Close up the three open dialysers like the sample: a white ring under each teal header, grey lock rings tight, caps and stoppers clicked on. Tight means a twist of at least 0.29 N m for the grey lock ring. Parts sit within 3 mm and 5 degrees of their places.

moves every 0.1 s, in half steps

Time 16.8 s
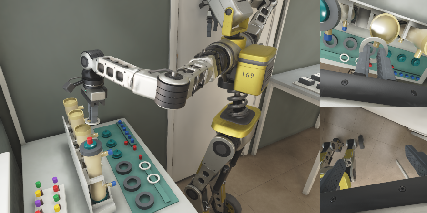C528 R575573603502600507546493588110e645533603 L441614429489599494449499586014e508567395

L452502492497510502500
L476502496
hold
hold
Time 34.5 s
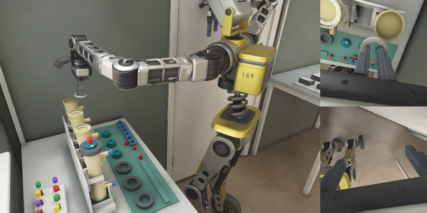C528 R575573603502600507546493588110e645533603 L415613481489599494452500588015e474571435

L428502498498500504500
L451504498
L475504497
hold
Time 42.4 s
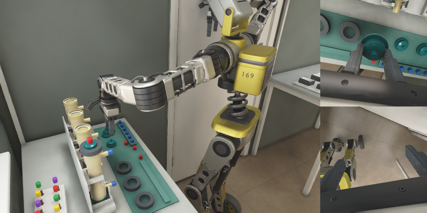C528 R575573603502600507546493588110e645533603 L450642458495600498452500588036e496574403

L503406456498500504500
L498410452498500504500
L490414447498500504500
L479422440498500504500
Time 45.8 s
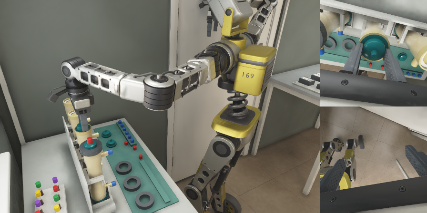C528 R575573603502600507546493588110e645533603 L435619428499600500453500588049e501571399

hold
hold
L500490500
L500472500
L503454505
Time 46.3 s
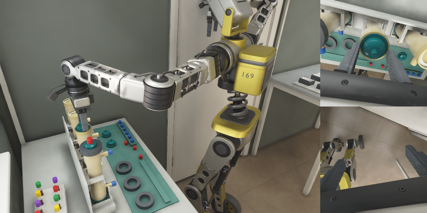C528 R575573603502600507546493588110e645533603 L435617428499600500453500588049e501571399

L510446515
L521458534
L538480557
L548506576
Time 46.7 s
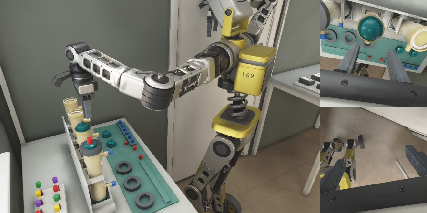C528 R575573603502600507546493588110e645533603 L439609435499600500453500588049e500570400

L550524587
L543542591
L533556590
L520570584
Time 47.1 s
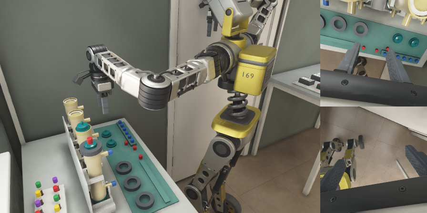C528 R575573603502600507546493588110e645533603 L448617454499600499453500588049e498571402

L507580576
L496586569e460520537
L487590562e460520542
L483592560
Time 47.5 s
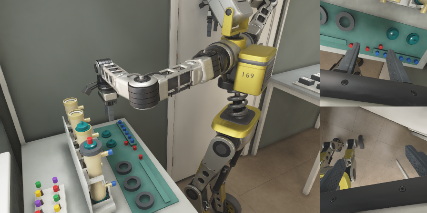C528 R575573603502600507546493588110e645533603 L449632467500600499453500588049e489576410

L483594556
L482596554
L482596554
L484596550
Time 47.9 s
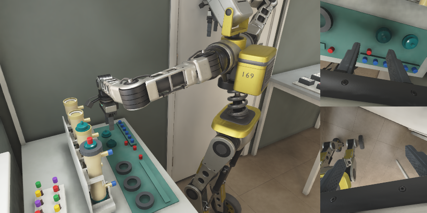C528 R575573603502600507546493588110e645533603 L445653480500600499453500588049e482584422

L486592542
L492580529
L495560515
L499534506
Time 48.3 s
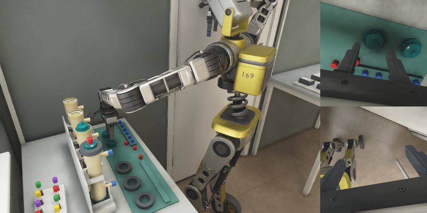C528 R575573603502600507546493588110e645533603 L443671487500600499453500588049e479592431

L498514501
hold
hold
hold
L500508500
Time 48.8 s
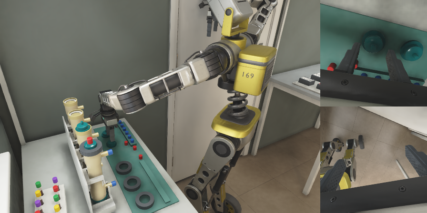C528 R575573603502600507546493588110e645533603 L442674488499600500453500588049e479592431

L500520500
L500530500
L500534500501498497500
L501530502
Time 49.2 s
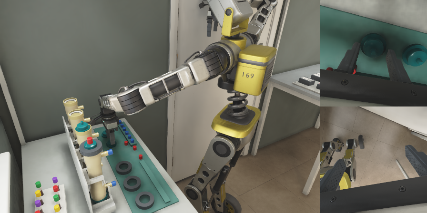C528 R575573603502600507546493588110e645533603 L442680488500600500452500588049e479595433

L500520500500500500500
L500510500
L500504500
hold
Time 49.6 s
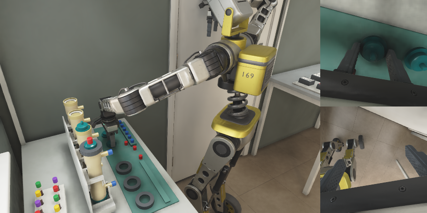C528 R575573603502600507546493588110e645533603 L442683488500600500452500588049e479596434

L500500500500500500476
hold
hold
hold
L500496500
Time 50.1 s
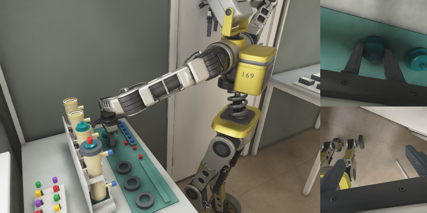C528 R575573603502600507546493588110e645533603 L442683488500600500452500588036e479596434

L500480500
L500460500
L500432496
L497408488498500501500
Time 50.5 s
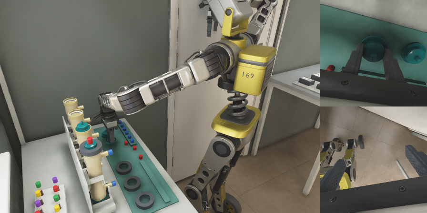C528 R575573603502600507546493588110e645533603 L442674487500600500452500588036e479593431

L495396477499500503500
L494394471498500504500
L492392465498500504500
L492392465498500504500e512456466
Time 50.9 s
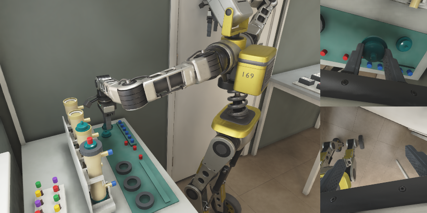C528 R575573603502600507546493588110e645533603 L441652482497600499452500588036e481584423

L494394464497500502500e515460467
L494396464497500502500e514464473
L486396459498500504500
L478400454496500505500
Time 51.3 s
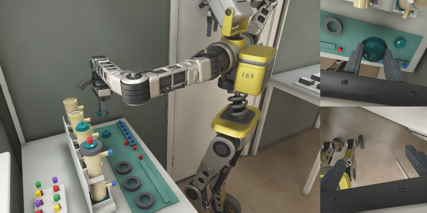C528 R575573603502600507546493588110e645533603 L439629474494600497452500588036e484576416

L463412448496500505500
L448426440496500505500
L435450437498500504500
L428474439498500504500
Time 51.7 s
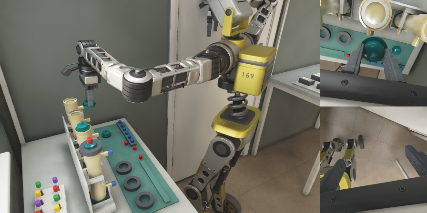C528 R575573603502600507546493588110e645533603 L429613461491599495452500588036e485572415

L440492453
L459500469498500504500
L480502487
hold
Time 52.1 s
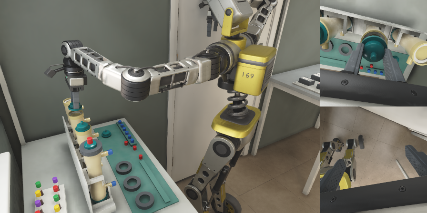C528 R575573603502600507546493588110e645533603 L420612454490599494452500588036e484572417

hold
hold
L497514499
L494526499
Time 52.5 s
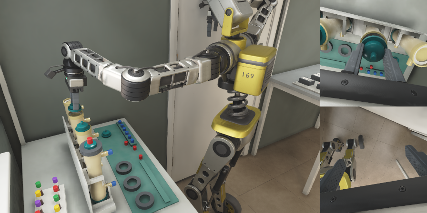C528 R575573603502600507546493588110e645533603 L419613454489599494452500588036e484573417

L496528498
L500520500
L504510502
L505504504
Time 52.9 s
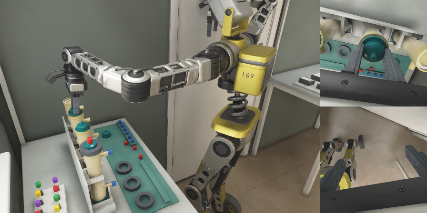C528 R575573603502600507546493588110e645533603 L419618454489599494452500588036e484573416

L504504502502500499500
L503504501502500496500
L499506498505500492500
L497506499506500487500
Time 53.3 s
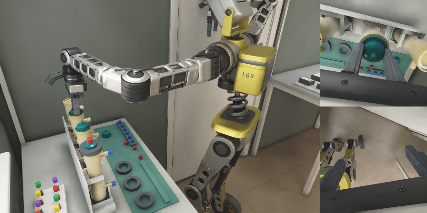C528 R575573603502600507546493588110e645533603 L420618454492600496452500588036e484574417

L497506499508500486500
L497504499507500489500
hold
hold
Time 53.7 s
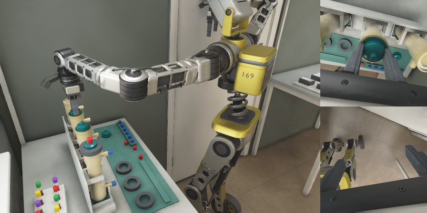C528 R575573603502600507546493588110e645533603 L419619454500600500452500588036e482574419

hold
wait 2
L500502500500500500513
hold
hold
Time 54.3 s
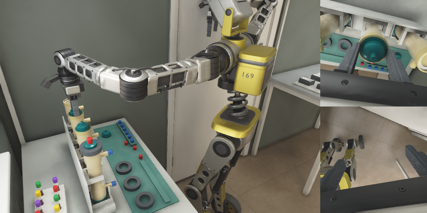C528 R575573603502600507546493588110e645533603 L419619454500600500452500588049e482574419

hold
L499490498
L499474498
L503456505
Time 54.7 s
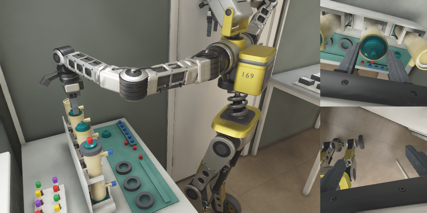C528 R575573603502600507546493588110e645533603 L419616454500600500452500588049e482574419

L511446514
L524456530
L539478551
L553504569
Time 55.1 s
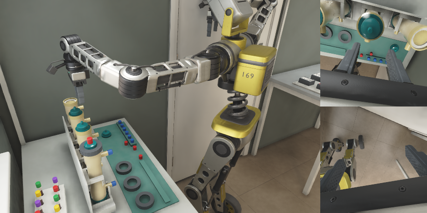C528 R575573603502600507546493588110e645533603 L424609460500600500452500588049e481572420

L556522581
L550540584
L542554585e486508523
L530568578
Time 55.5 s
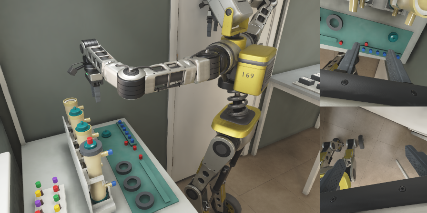C528 R575573603502600507546493588110e645533603 L435618480500600500452500588049e480574423

L517578572
L504590563
L495594555
L490596551
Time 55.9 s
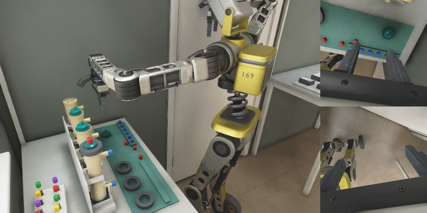C528 R575573603502600507546493588110e645533603 L436637493500600500452500588049e476580431

L489596550
L489596550
L488598548
L487596543
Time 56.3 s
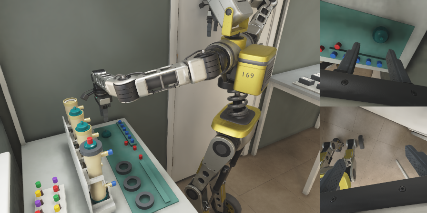C528 R575573603502600507546493588110e645533603 L433658503500600500452500588049e474588443

L489592535
L492578524
L496558512
L499534506
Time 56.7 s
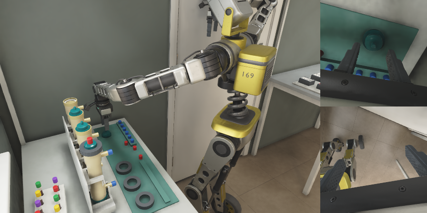C528 R575573603502600507546493588110e645533603 L432673508500600500452500588049e474596453

hold
L500502500
hold
hold
L500510500
